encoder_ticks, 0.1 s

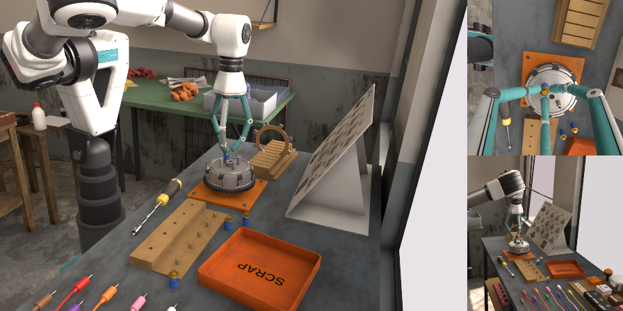R joints 124 25 -105 120 112 -76 108, 471 6 118, 0 0 -100, 95 -33 0, 17, tips 0 -15 199, 13 8 199, -12 8 199. Torso joints 291. Base. Camera 848 -803 482, -37 84 -40, 91 42 4
3455,2333,855,3416,3323,1182,3278,17,0,-15,199,13,8,199,-12,8,199,291,0,0,2048

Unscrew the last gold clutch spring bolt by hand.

3489,2319,814,3419,3336,1220,3620,17,0,-15,200,13,8,199,-12,8,199,291,0,0,2048
